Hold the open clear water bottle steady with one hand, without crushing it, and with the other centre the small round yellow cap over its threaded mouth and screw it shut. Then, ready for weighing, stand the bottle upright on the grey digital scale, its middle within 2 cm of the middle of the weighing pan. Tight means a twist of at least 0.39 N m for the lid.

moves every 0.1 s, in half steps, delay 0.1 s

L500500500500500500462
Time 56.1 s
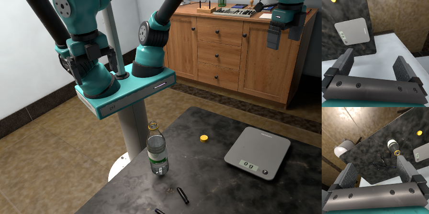C535 R445576409500600500586500552094 L591582448500600499586500551094

R502512499495494498500 L493508498500496500500
R507530495486484492500 L480520497500488500500
R510544492481476488500 L468532495500482500500
R510546492478474487500 L461540493500476500500
R510548492477472485500 L454550492500472500500
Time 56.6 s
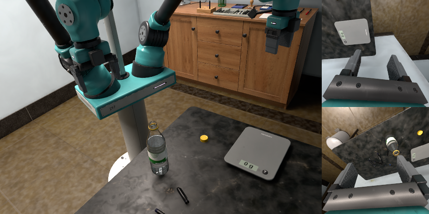C535 R447585408509599488577501564094 L584589447500600500578500562056

R511548494479472484500 L445558491500468500500
R511548494482472486500 L441562490500464500500
R510550492484472485500 L438564489500462500500
R512552493483472483500 L438566489500462500500
R512552493485472482500 L438566489500462500500
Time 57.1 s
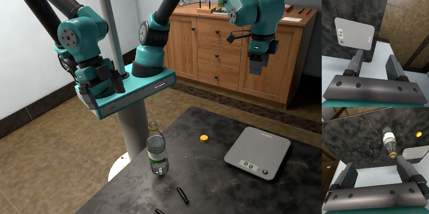C535 R450598406528593476557504582094 L569606444501600500554500584056

R511552496486472480500 L436566490500462500500
R511554496488472479500 L438566489500464500500
R514554497490472478500 L439566491500464500500
R514556497491472476500 L438566489498462501500
R512554498493474475500 L438564489498462501500
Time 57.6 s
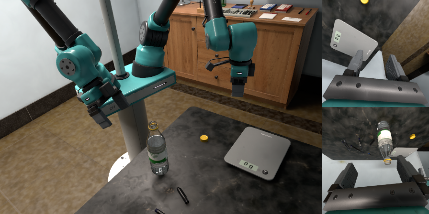C535 R454613405552582477534504594094 L551624442501600500521500598056

R512554498494476472500 L436564490500462500500
R514554497493478471500 L436568490501462502500
R513554495495480470500 L440568489500462500500
R512552498497482469500 L443566490500464500500
R512550498498484467500 L445562491500466500500
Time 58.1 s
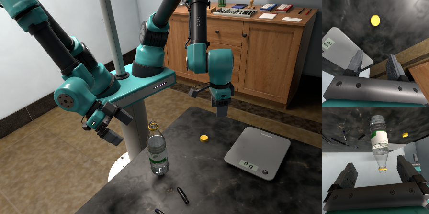C535 R457627404576563487516502599094 L535642438500600500486500599056

R513548499498486467500 L455556494500468500500
R510546498499486464500 L461550493500474500500
R510540498499488464500 L471542496498478501500
R508536499498492467500 L477534496498482501500
R506524500500496477500 L487522499500490500500
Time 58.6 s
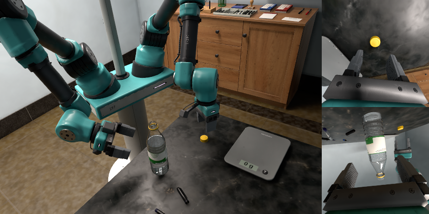C535 R460638404592538495505500600094 L525654437500600500464500593056

R502512499500498489500 L495510498500496500500
hold
L500500500
R500500500500500500486 L500500500500500500492
R515502499 L499508498
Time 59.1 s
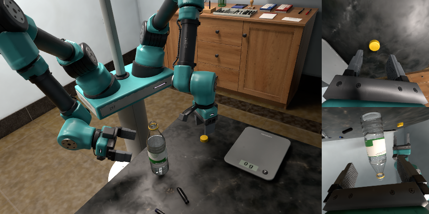C535 R460640404595531496504500600090 L524656437500600500461500592050

R538508498 L496524495
R558510500 L496536495
R566510499 L498540494
R566508499 L499538496
R559506497 L499532496
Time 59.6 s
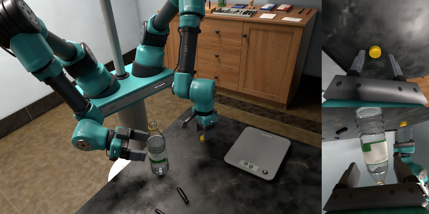C535 R473642404595531496504500600080 L524664435500600500461500592048

R546504497 L499526498
R534502500 L500522500
R522502500 L500514500
hold
hold
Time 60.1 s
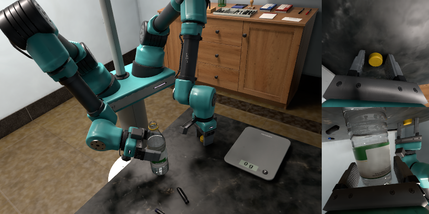C535 R483643403595531496504500600080 L523670435500600500461500592048

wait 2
R500500500500500500495 L500500500500500500495
hold
R500500500500500500495
L500500500500500500495
R500500500500500500495
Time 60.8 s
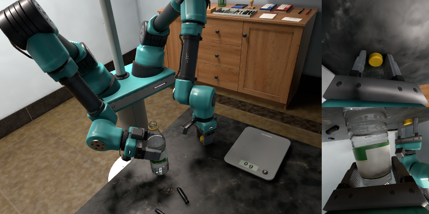C535 R483643403595531496504500600071 L523670435500600500461500592039

L500500500500500500495
R500500500500500500495
L500500500500500500495
R499500498500500500495
L500500500500500500495
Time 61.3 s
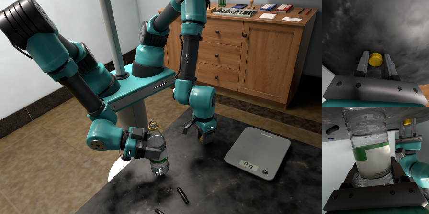C535 R483643403595531496504500600061 L523670435500600500461500592031

hold
R500500500498500501495
hold
R500500500500500500505
hold
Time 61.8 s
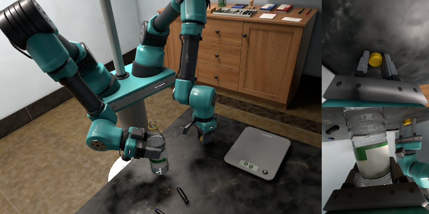C535 R483643403595531496504500600057 L523670435500600500461500592031

R500500500498500501505
hold
hold
R500500500500500500505 L498476501500498500490
L495450498500494500500
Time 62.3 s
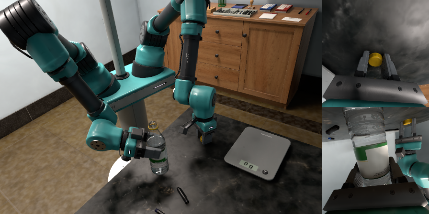C535 R483643403595531496504500600056 L523669435500600500460500592031

L485432489500488500500
L476424481500482500500
L464414473500480500500
L458408469502478499500
L455406466502478499500
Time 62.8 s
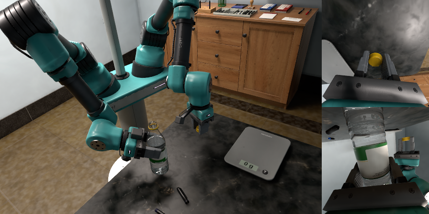C535 R483643403595531496504500600056 L517649430500600499448501585030

L456406468501476502500
L454406468501476502500
L453408466500478500500
L449412462500478500500
L443420457500476500500
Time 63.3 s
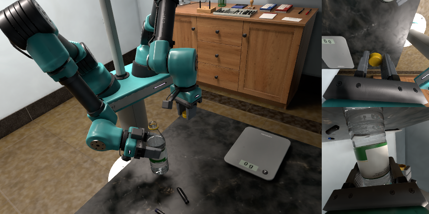C535 R483643403595531496504500600056 L506626422500600500432500573030

L432440451500476500500
L426462447500478500500
L430484450500482500500
L438500455500484500500
L450510463500486500500
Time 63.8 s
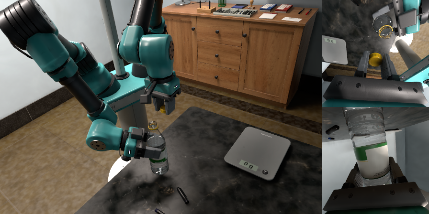C535 R483643403595531496504500600056 L486611408500600500418500557030

L464510473500490500500
L482506486
L494502496
hold
hold
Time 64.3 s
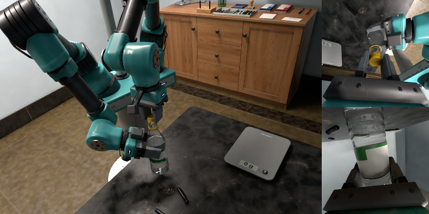C535 R483643403595531496504500600056 L479613403500600500414500551030

L500504494
L498508490
L497514493
L499518498
L500518500
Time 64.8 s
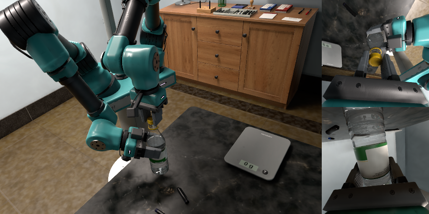C535 R483643403595531496504500600056 L479615402500600500414500552030

L500516500
hold
hold
R500500500 L500500500
hold
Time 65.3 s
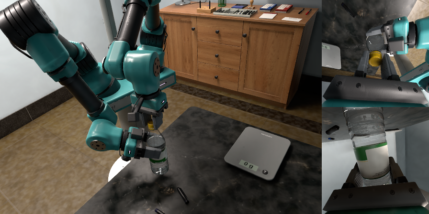C535 R483643403595531496504499600056 L479618402500600500414500551030

L500500500500506500500
L500500500500544500500
L500500500500584500500
L500500500501600502500
L500500500501604502500
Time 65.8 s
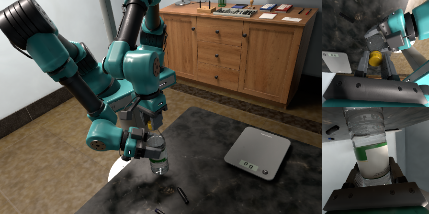C535 R483643403595531496504499600056 L479618402500600500442500582030

L500502500501606502500
L500502500501604502500
L501502502501604502500
L501502502501606502500
L500502500503604501500
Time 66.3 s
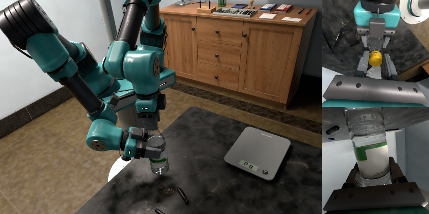C535 R483643403595531496504499600056 L479618402500600499536501593030

L500502500503606501500
L500502500502606499500
L501502502500604500500
L500502500501606502500
L502502499502606499500
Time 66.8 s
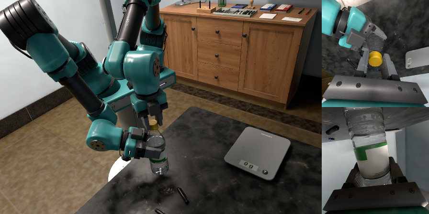C535 R483643403595531496504499600056 L479618402500600499598500521030

L500502500502604499500
L500502500501604502500
L500502500501604502500
L500502500500606500500
L500502500502606499500
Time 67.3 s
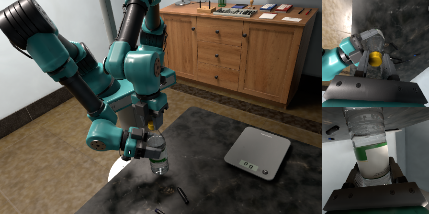C535 R483643403595531496504499600056 L479619402500600499572500430030

L500502500503606501500
L500502500503606501500
L500502500500604500500
L500502500502604499500
L500502500503606501500
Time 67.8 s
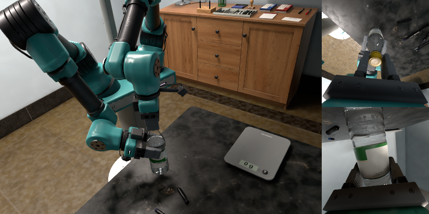C535 R483643403595531496504499600056 L479619402500600499491499400030

L500502500503604501500
L500502500500572500500
L500502500500534500500
hold
hold
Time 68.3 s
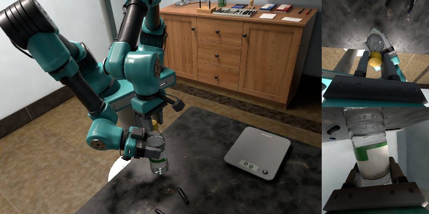C535 R483643403595531494506499600056 L479619402499600500430499429031

L501502502499504498521
hold
L500500500
hold
L500498500
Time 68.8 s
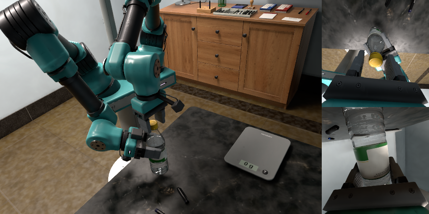C535 R483643403595531497504499600056 L479619402500600500429500430052

L500480500
L500454500
R504486500 L507432506
R509468501 L516422515
R522450502 L538432533
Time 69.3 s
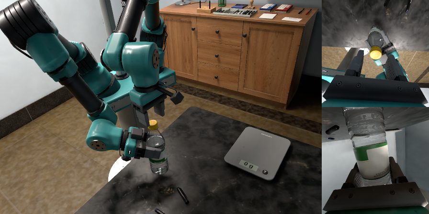C535 R484641403595531496504500600056 L480608403500600500428500430052

R536444505 L559452553
R561452509 L574470566
R583472511499502498500 L576482570
R597486512 L581490572
R599494514 L577490573
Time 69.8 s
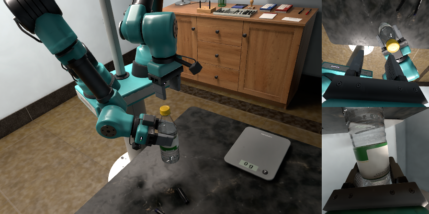C535 R499631405595531496504500600056 L498598419500600499428500430052

R603498512 L579492573
R601498513500502500500 L578492571
R602498515 L578492571
R602498515 L576490572
R601498513 L572492567
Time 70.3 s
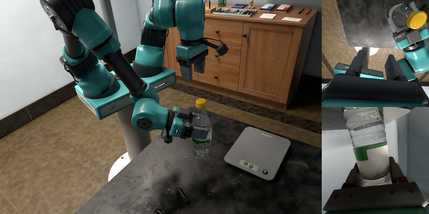C535 R527631409595531495505500600056 L519596439500600499428500430052

R601498513500502500500 L568492562
R601498513 L559494555
R601498513 L549494544
R597498512500502500500 L529496525
R592498512 L510498509
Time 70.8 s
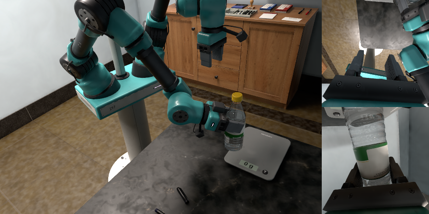C535 R552631412595531494506500600056 L534594452500600499428500430052

R579504511 L501500502
R567512507
R546520504
R529522504
R513516501
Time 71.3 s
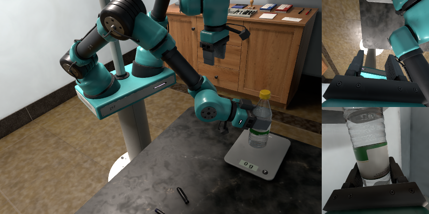C535 R573634415595531494507500600056 L536594454500600500428500430052

R504506500
hold
hold
R496508501
R495516504
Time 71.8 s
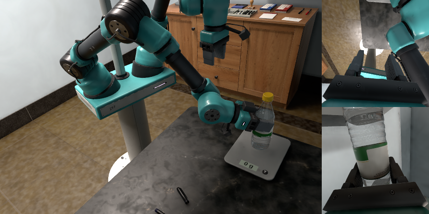C535 R574636416595531494507500600056 L535594454500600500428500430052

R497518503
R499512503
hold
hold
hold
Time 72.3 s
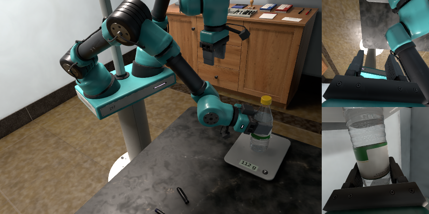C535 R573639416595531494507500600056 L535594454500600500428500430052

R500502500500500500527
hold
hold
hold
hold
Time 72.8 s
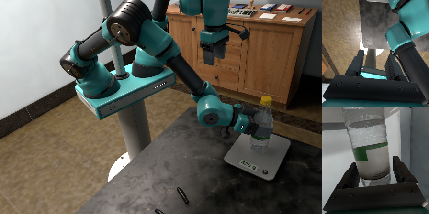C535 R573639416595531493507500600083 L535594454500600500428500430052

hold
R492500501
R479498501
R465494503
R452492503
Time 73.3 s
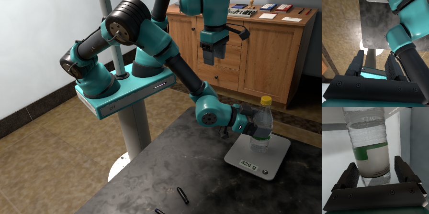C535 R570639416595531493507500600083 L535594454500600500428500430052

R439488504
R429484505
R427478506
R429474505
R436476505
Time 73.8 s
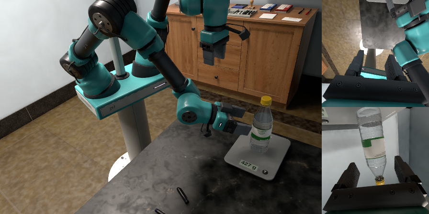C535 R553635418595531493507500600083 L535594454500600500428500430052

R446480503
R463486503
R484494502
R497498499
hold
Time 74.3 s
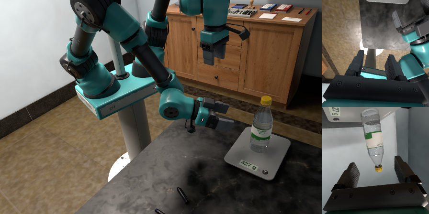C535 R542631419595531493507500600083 L535594454500600500428500430052

hold
hold
hold
hold
hold
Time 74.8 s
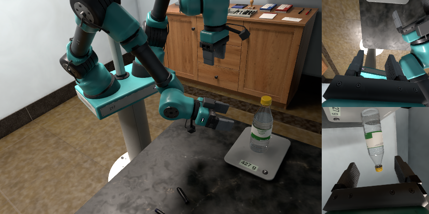C535 R542630418595531493507500600083 L535594454500600500428500430052

hold
hold
hold
hold
hold
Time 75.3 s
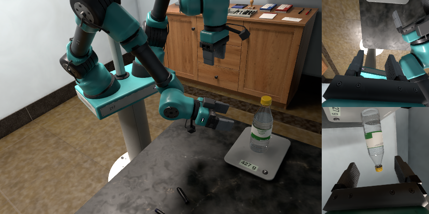C535 R542631418595531493507500600083 L535594454500600500428500430052

done
